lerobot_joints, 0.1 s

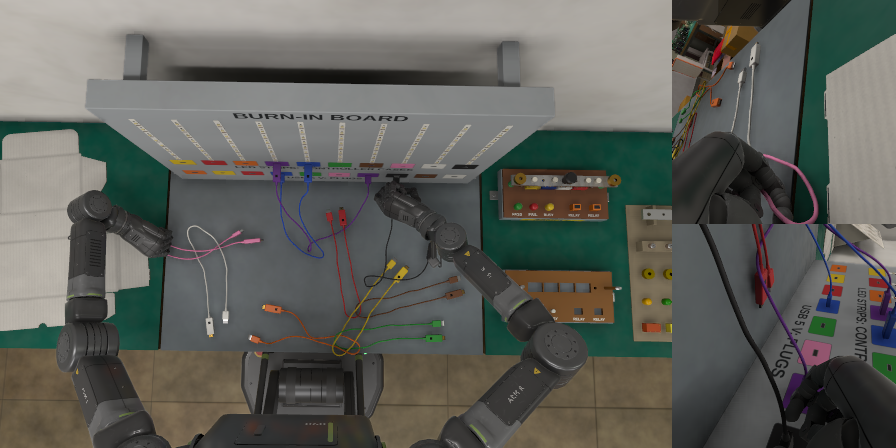R joints 57 54 -90 86 -21 4 23, 557 -223 73, 81 0 -59, 0 100 0, 11, tips 18 28 106, 17 66 108, 6 43 74, -10 40 66, -22 39 60. L joints 37 38 -29 48 82 -102 -154, 427 365 4, 22 -27 -94, 77 64 0, 0, tips 16 -42 107, 19 -51 108, 7 -45 63, -10 -43 56, -22 -42 51. Torso joints 382. Base. Camera 308 -67 1275, 13 -1 -99, 1 -100 1
{"right_j1.pos": 56.7, "right_j2.pos": 53.6, "right_j3.pos": -90.3, "right_j4.pos": 86.4, "right_j5.pos": -21.0, "right_j6.pos": 4.4, "right_j7.pos": 22.6, "right_grip.pos": 12, "right_thumb_x.pos": 17.7, "right_thumb_y.pos": 28.1, "right_thumb_z.pos": 106.3, "right_index_x.pos": 17.4, "right_index_y.pos": 65.7, "right_index_z.pos": 107.6, "right_middle_x.pos": 6.4, "right_middle_y.pos": 43.2, "right_middle_z.pos": 73.7, "right_ring_x.pos": -9.6, "right_ring_y.pos": 40.4, "right_ring_z.pos": 66.1, "right_little_x.pos": -21.6, "right_little_y.pos": 38.9, "right_little_z.pos": 59.6, "left_j1.pos": 37.3, "left_j2.pos": 38.2, "left_j3.pos": -28.5, "left_j4.pos": 48.4, "left_j5.pos": 81.7, "left_j6.pos": -102.4, "left_j7.pos": -154.5, "left_grip.pos": 0, "left_thumb_x.pos": 16.3, "left_thumb_y.pos": -41.7, "left_thumb_z.pos": 107.1, "left_index_x.pos": 19.2, "left_index_y.pos": -50.7, "left_index_z.pos": 108.3, "left_middle_x.pos": 6.6, "left_middle_y.pos": -44.9, "left_middle_z.pos": 62.6, "left_ring_x.pos": -10.1, "left_ring_y.pos": -43.2, "left_ring_z.pos": 55.8, "left_little_x.pos": -21.8, "left_little_y.pos": -41.8, "left_little_z.pos": 51.0, "t1.pos": 382.4, "forward.pos": 0.0, "left.pos": 0.0, "turn_left.pos": 0.0}

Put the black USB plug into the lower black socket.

{"right_j1.pos": 56.8, "right_j2.pos": 53.5, "right_j3.pos": -90.5, "right_j4.pos": 86.5, "right_j5.pos": -21.0, "right_j6.pos": 4.2, "right_j7.pos": 22.6, "right_grip.pos": 5, "right_thumb_x.pos": 17.7, "right_thumb_y.pos": 33.1, "right_thumb_z.pos": 106.3, "right_index_x.pos": 18.4, "right_index_y.pos": 60.7, "right_index_z.pos": 107.6, "right_middle_x.pos": 6.4, "right_middle_y.pos": 43.7, "right_middle_z.pos": 73.7, "right_ring_x.pos": -9.6, "right_ring_y.pos": 40.4, "right_ring_z.pos": 66.1, "right_little_x.pos": -21.1, "right_little_y.pos": 39.0, "right_little_z.pos": 59.0, "left_j1.pos": 37.3, "left_j2.pos": 38.2, "left_j3.pos": -28.5, "left_j4.pos": 48.4, "left_j5.pos": 81.7, "left_j6.pos": -102.4, "left_j7.pos": -154.5, "left_grip.pos": 0, "left_thumb_x.pos": 19.7, "left_thumb_y.pos": -55.3, "left_thumb_z.pos": 98.0, "left_index_x.pos": 22.7, "left_index_y.pos": -37.6, "left_index_z.pos": 98.9, "left_middle_x.pos": 6.6, "left_middle_y.pos": -44.9, "left_middle_z.pos": 62.5, "left_ring_x.pos": -10.2, "left_ring_y.pos": -43.5, "left_ring_z.pos": 55.6, "left_little_x.pos": -21.1, "left_little_y.pos": -40.9, "left_little_z.pos": 51.8, "t1.pos": 382.4, "forward.pos": 0.0, "left.pos": 0.0, "turn_left.pos": 0.0}
